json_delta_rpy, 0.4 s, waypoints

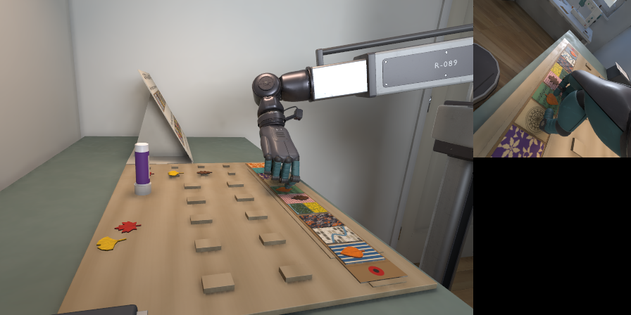R 553 -152 879, -1 -8 -100, 10 99 -8, 14, tips 18 25 104, 17 72 106, 7 35 82, -9 31 77, -18 32 67. Base. Camera 880 365 1100, -37 -89 -26, -93 36 5

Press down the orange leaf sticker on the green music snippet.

{"arm": {"position": {"x": 0.1, "y": -10.8, "z": 4.0}, "rotation": {"roll": -3.8, "pitch": 0.3, "yaw": 0.0}, "grip": 0.14, "thumb": {"thumb_x": 0.0, "thumb_y": -0.1, "thumb_z": 0.0}, "index": {"index_x": 0.0, "index_y": -2.2, "index_z": 0.1}, "middle": {"middle_x": -1.0, "middle_y": 0.8, "middle_z": 4.1}, "ring": {"ring_x": -0.1, "ring_y": 0.2, "ring_z": 0.9}, "little": {"little_x": 0.0, "little_y": -0.1, "little_z": 3.8}}, "base": {"forward": 0.1, "left": 0.5, "turn_left": 0.0}}
